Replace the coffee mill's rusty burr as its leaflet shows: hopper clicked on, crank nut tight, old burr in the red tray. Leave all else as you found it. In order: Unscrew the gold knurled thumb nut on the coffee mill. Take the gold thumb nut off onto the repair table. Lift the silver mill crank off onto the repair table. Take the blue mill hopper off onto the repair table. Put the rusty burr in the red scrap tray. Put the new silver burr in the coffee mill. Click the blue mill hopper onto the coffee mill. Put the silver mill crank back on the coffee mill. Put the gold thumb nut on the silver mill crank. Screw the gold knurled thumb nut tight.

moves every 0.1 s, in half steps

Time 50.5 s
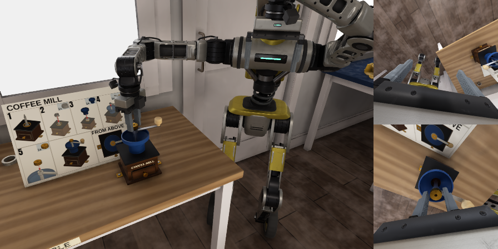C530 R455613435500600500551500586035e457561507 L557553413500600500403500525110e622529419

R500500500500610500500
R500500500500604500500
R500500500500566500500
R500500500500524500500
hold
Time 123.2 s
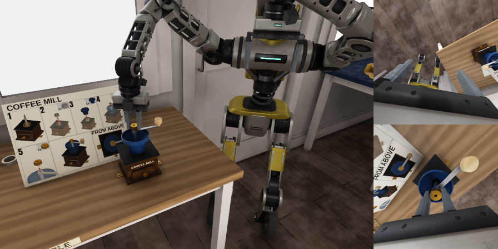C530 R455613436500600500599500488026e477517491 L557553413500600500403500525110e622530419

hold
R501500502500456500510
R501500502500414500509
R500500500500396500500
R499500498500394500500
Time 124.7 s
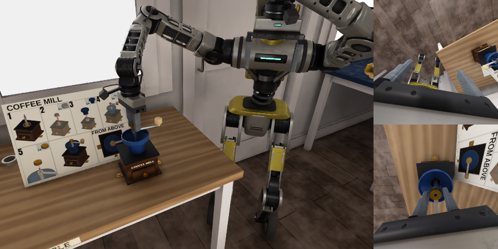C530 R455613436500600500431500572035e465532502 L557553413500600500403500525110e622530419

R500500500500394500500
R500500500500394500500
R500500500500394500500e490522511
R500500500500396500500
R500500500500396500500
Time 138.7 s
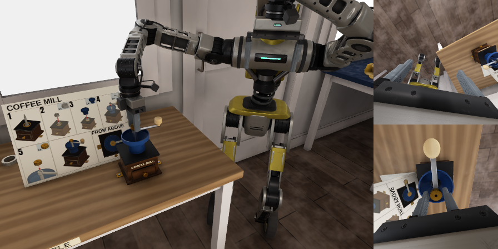C530 R455613436500600500558500419035e460544506 L557553413500600500403500525110e622530419

R500500500500508500465
R500500500500544500500
R498500501500584500500
R498500501500602500500
R498500501500606500500
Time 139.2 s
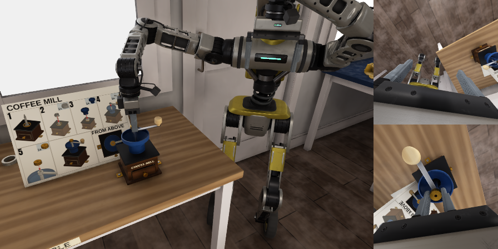C530 R455614436500600500512500401027e461542506 L558553413500600500403500525110e622530419

R498500501500608500500
R499500503500608500500e501498502
R499500503499606498500
R499500503499606498500
R499500503500606500500
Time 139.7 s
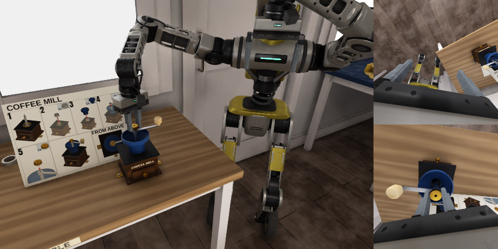C530 R455614435500600500424500435027e461540505 L557553413500600500403500525110e622530419

R499500503500606500500
R499500503500606500500
R499500503500608500500
R499500503500608500500e504490495
R500500504500606500500
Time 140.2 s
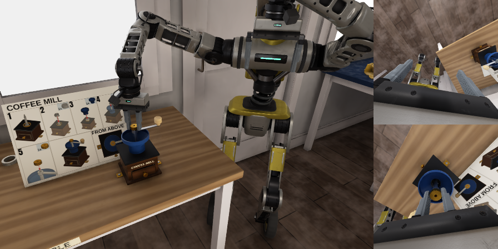C530 R455614435500600499404500526027e463537504 L557553413500600500403500525110e622530419

R500500504500606500500
R502500503502606499500
R502500503501606497500
R502500503501606497500
R502500503499606498500
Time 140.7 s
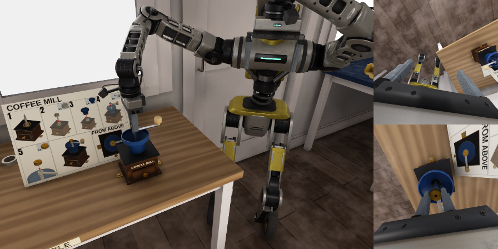C530 R454614435499600500467500595027e465532502 L557553413500600500403500525110e622530419

R501500502499608498500e509482492
R501500502499608498500
R501500502499606498500
R501500502500606500500
R501500502502608499500
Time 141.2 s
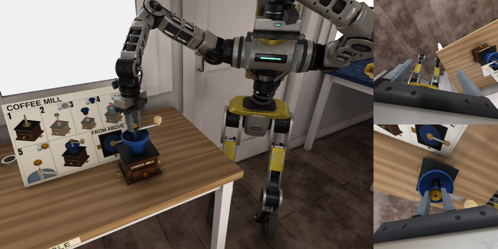C530 R455614436499600499559501580026e469526499 L557553413500600500403500525110e622530419

R501500502500608500500
R501500502499602498500
R501500502499566498500e511490491
R500500500500526500500
hold
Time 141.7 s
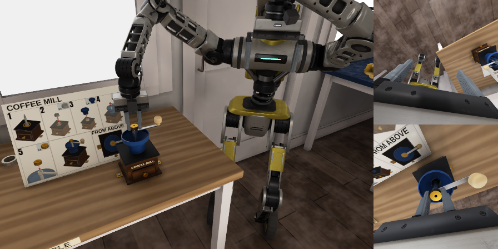C530 R455614436500600500597500526026e472522495 L557553413500600500403500525110e622530419

hold
R502500499500520500500
R502500499500534500500
R500500500500528500500
hold
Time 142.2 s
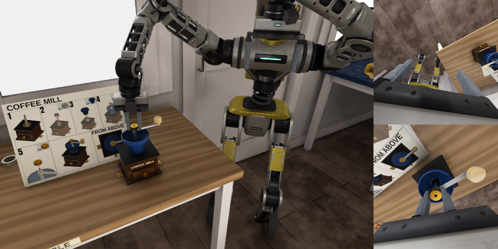C530 R455614436500600500599500511027e474520494 L557553413500600500403500525110e622530419

hold
R500500500500502500540
R501500502500502500540
R500500500500502500535
hold
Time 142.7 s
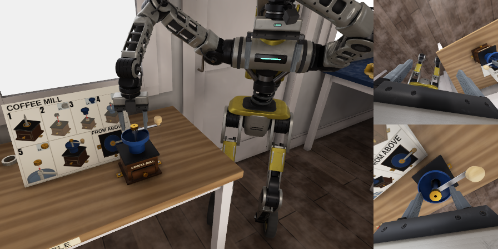C530 R455614436500600500600500510067e474520494 L557553413500600500403500525110e622530419

R500494500
R500474500
R501452502
R508440509500496500500
R517440518500490500500
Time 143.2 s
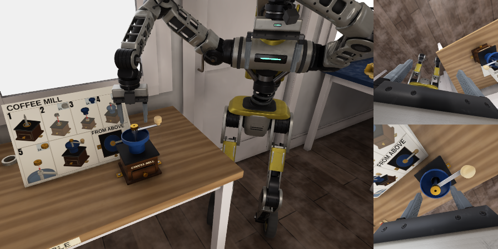C530 R455605436500600500599500510070e476517497 L557553413500600500403500525110e622530419

R531446528500482500500
R539452537500476500500e511480557
R538462536502476499500
R529472529502482499500
R516484516500490500500
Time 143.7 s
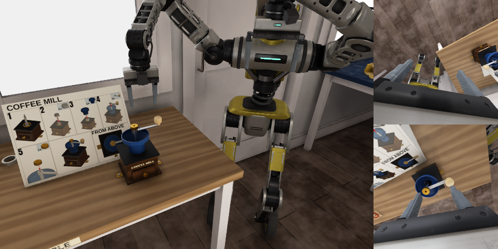C530 R464594445500600499596500528070e479511510 L557553413500600500403500525110e622530419

R506494506500496500500
hold
hold
hold
hold
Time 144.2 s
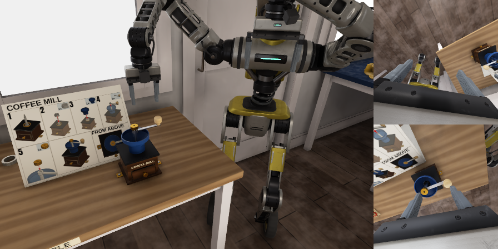C530 R465593445500600499595500530070e479511511 L557553413500600500403500525110e622530419

hold
hold
hold
hold
hold
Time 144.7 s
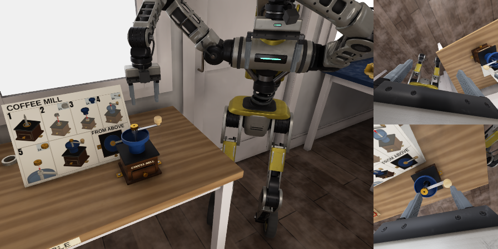C530 R465593445500600499595500530070e479511511 L557553413500600500403500525110e622530419

done
